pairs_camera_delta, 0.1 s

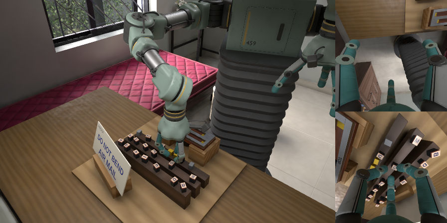R 19 132 748, 0 81 58, -60 46 -65, 23, tips 0 -17 147, 20 11 147, -17 9 147. L 366 -46 612, 0 81 58, -95 -18 24, 142, tips 0 82 147, 71 -41 147, -71 -41 147. Base. Camera 659, 0 -82 -58

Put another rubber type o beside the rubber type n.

R: position x=-1 y=+8 z=+2 rotation rx=-0.3 ry=-0.1 rz=+0.1 thumb thumb_x=+0 thumb_y=+0 thumb_z=+0 index index_x=+0 index_y=+0 index_z=+0 middle middle_x=+0 middle_y=+0 middle_z=+0 | L: position x=+0 y=+0 z=+0 rotation rx=+0.0 ry=+0.0 rz=+0.0 | base forward=+0 left=+0 turn_left=+0.0
